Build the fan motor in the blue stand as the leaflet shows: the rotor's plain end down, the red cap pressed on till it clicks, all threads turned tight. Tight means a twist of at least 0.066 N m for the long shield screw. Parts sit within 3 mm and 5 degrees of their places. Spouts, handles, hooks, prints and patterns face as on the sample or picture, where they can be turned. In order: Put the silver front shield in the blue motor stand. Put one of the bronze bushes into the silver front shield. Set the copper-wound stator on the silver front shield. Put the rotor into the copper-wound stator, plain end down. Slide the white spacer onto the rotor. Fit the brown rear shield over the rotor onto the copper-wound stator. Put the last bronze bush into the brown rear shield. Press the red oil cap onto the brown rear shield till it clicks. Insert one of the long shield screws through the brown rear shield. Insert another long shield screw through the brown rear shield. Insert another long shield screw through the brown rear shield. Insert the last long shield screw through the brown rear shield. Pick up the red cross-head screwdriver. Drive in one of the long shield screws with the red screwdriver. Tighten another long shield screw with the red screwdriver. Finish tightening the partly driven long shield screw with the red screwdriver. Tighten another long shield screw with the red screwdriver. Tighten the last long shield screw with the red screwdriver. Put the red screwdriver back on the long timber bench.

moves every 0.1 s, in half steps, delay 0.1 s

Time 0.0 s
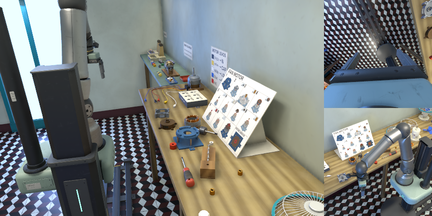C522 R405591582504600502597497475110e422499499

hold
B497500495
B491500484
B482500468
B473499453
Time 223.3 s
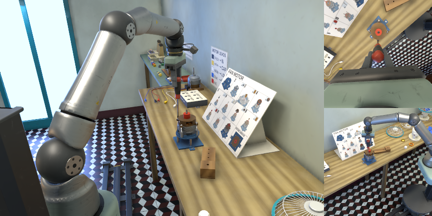C522 R511589521501600500437500423031e466520443

R498502499500602500500
R498502501500602500500
R498502501500604500500
R498502501500604500500
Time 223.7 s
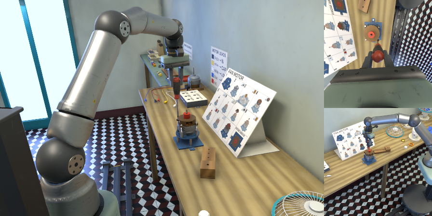C522 R510589521501600500401501489031e462519445

R499502502500602500500
R499502502500602500500
R499502502500602500500
R499502502500602500500
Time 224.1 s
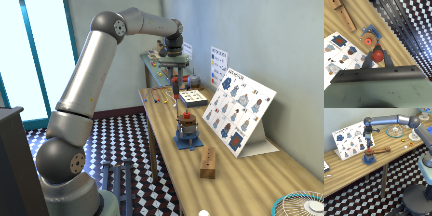C522 R510589521500600500422500563031e459520448

R499502502500604500500
R499502502500604500500
R499502502500602500500
R502502501500602500500
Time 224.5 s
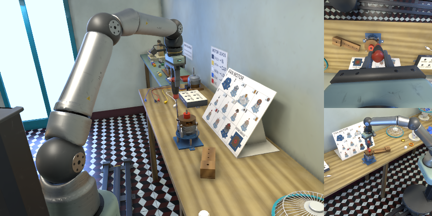C522 R510589522500600500489500599031e456521450

R502502501500602500500
R502502501500602500500
R502502501500604500500
R502502501500604500500
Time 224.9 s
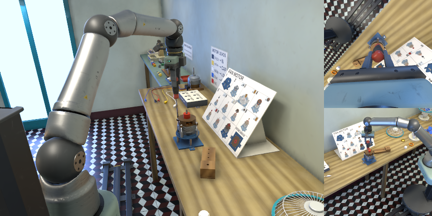C522 R510589522500600500562500578031e452522453

R500502500498602499500
R500502500498602499500
R500502500500602500500
R502502499500592500500
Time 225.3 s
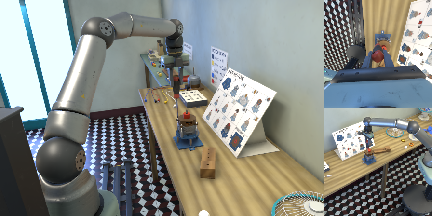C522 R511589522500600500599500512031e449524456

R500496500500544500500
R500490500500486500500
R498490499500434500500
R500496500500404500500
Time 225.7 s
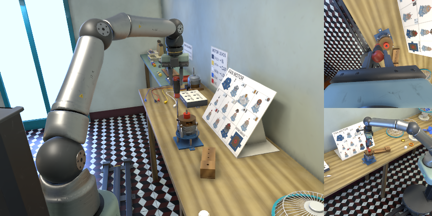C522 R511588522500600500600500495031e449524455

R500498500500394500500
R498498499500392500500
R498498499500390500500
R498498499500390500500
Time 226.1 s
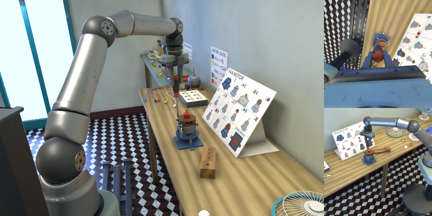C522 R510587522500600500572500569031e453522452

R498498499500390500500
R499498498500390500500e511496490
R501498498500390500500
R498498499500392500500
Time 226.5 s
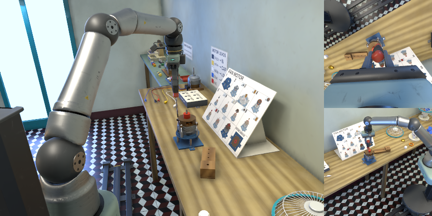C522 R510587522500600500497500600031e456521450

R501498498500392500500
R501498498500390500500
R501498498500390500500
R501498498500390500500
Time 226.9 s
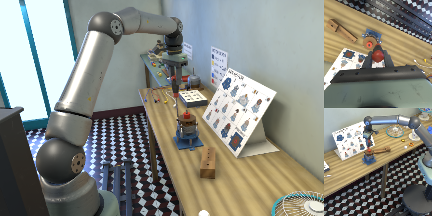C522 R510587521500600500424500565031e459520447

R502498499500390500500
R502498499500390500500
R501498498500390500500
R500500500500390500500
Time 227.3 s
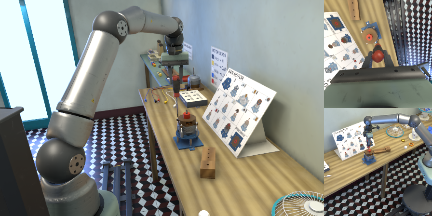C522 R510587521500600500401500487031e463519444

R502500501500392500500
R504498501500392500500
R502498501500390500500
R500500500500398500500
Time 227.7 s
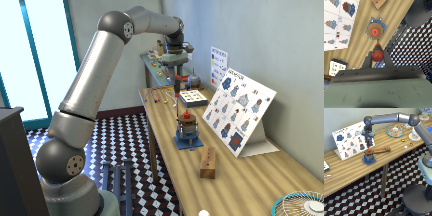C522 R511586521500600500443500418031e468520442

R500500500500436500500
hold
hold
R500500500500500500500
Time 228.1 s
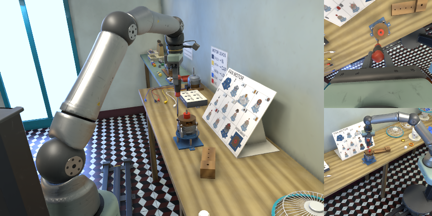C522 R511586521500600500478500402031e469520442

hold
hold
R502502501
R504506501
R504506501
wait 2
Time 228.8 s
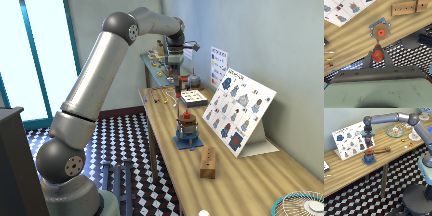C522 R512587521500600500478500402031e469521442

R500504500
R500510500500510500500
R498508499500550500500
R499504498501590498500
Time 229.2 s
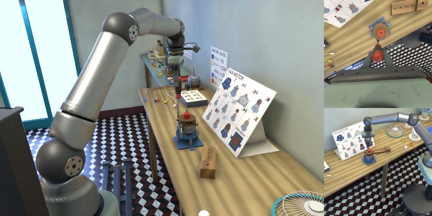C522 R511589521499600500462500407031e469521442

R496502499501606498500
R498502499500608500500
R498502501500610500500
R496502501500610500500
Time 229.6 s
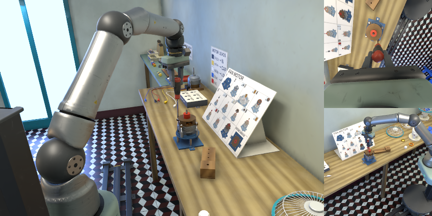C522 R511589521500600500407500464031e464520444

R496502501500610500500
R498502501500608500500
R497502503500608500500
R499502504500610500500
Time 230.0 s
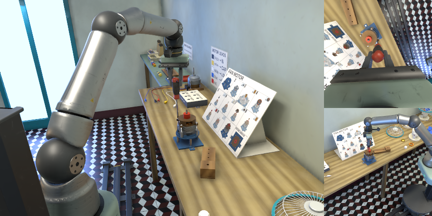C522 R510589521500600500411500545031e460520447

R499502504500610500500
R499502504500610500500
R499502502500610500500
R501502502502610501500
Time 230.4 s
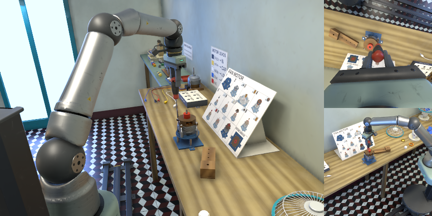C522 R510589522500600499474501596031e457521450

R501502502500610500500
R501502502500610500500
R502502501500610500500
R502502501500608500500
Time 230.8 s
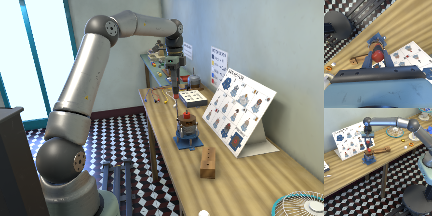C522 R510589522500600500554500584031e453522452

R502502501500608500500
R502502501501610498500
R501502498500610500500e476512518
R501502498498600499500
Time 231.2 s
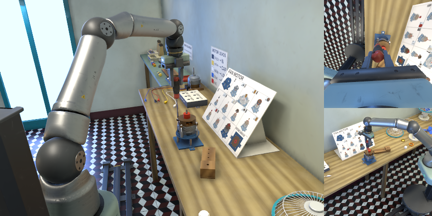C522 R511589522500600501599500516031e450524456

R500496500498548499500
R500490500498486499500
R500490500500436500500
R498496499500404500500
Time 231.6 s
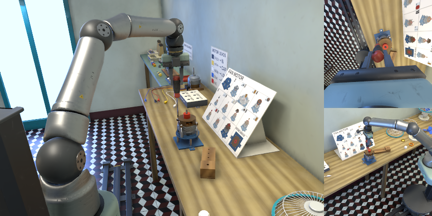C522 R511588522500600500599500517031e449525456

R498498499500392500500
R500498500500392500500
R500498500499390502500
R498498499499390502500
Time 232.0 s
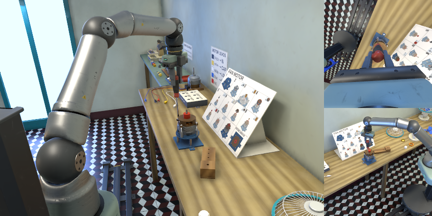C522 R511587522500600500554500584031e453523453

R498498499502392501500
R498498499502392501500
R500498500500390500500
R500498500500390500500
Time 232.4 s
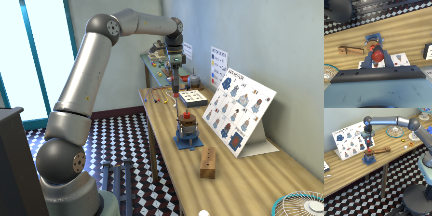C522 R510587522500600500474500597031e457521450

R499498498500390500500
R501500498500390500500
R501500498500390500500
R501498498500392500500
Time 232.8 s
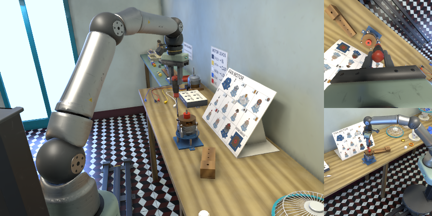C522 R510587522500600500411500545031e460520447

R501498498500392500500
R500498500500390500500
R500498500500390500500
R500498500500390500500
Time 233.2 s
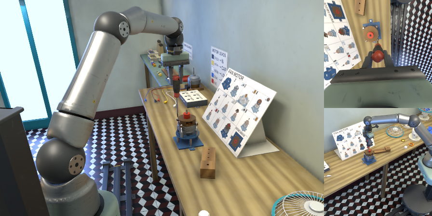C522 R510587521500600500407500464031e464520444

R502498499500390500500
R502498499500390500500
R502498501502392501500
R501500502502400501500
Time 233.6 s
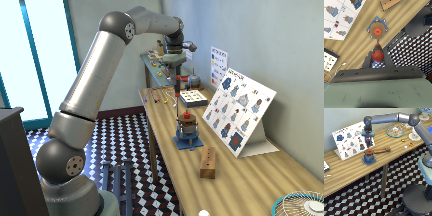C522 R511586521500600500464500407031e468520442

R500500500500436500500
hold
hold
R500500500500500500500
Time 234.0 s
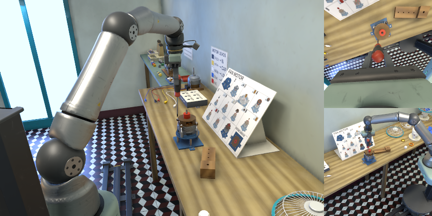C522 R511587521500600500491500400031e469520441

hold
hold
R502504501
R504506499
R502504499
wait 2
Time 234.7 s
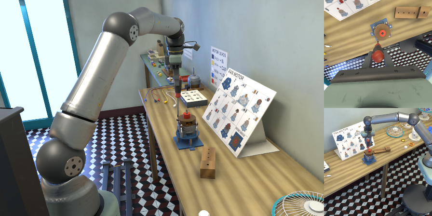C522 R511587521500600500491500400031e470521441

R500500500
R500502500
R500506500
R500510500500510500500
R500506500500550500500
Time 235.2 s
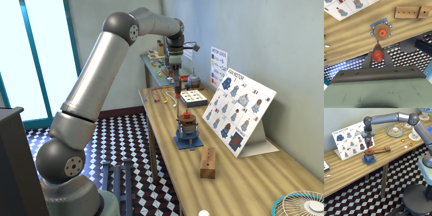C522 R511589521500600500488500401031e470521441

R498502499500590500500
R498500499500606500500
R498502499500608500500
R498502499500608500500
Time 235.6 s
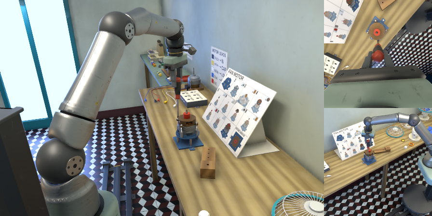C522 R511589521500600500424500435031e466520443

R498502499500610500500
R498502499500610500500
R498502499500610500500
R498502501500610500500
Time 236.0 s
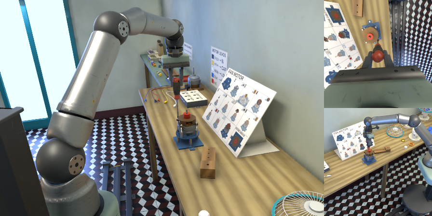C522 R510589521500600500401500513031e462520445

R498502501498610499500
R498502501498610499500
R499502502500610500500
R500502500500608500500
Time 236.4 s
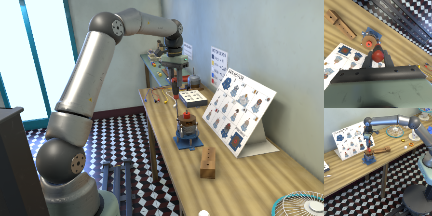C522 R510589521500600500444500583031e458520448

R499502502500608500500
R499502502498610499500
R501502502498610499500
R502502501500610500500
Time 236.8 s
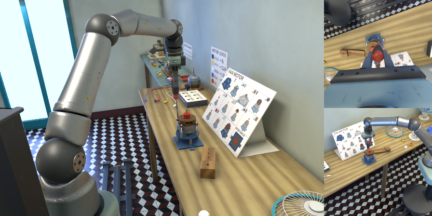C522 R510589522500600500523500597031e454522451

R500502500500610500500
R500502500498610499500e478510521
R502502501498610499500
R502502501498610499500
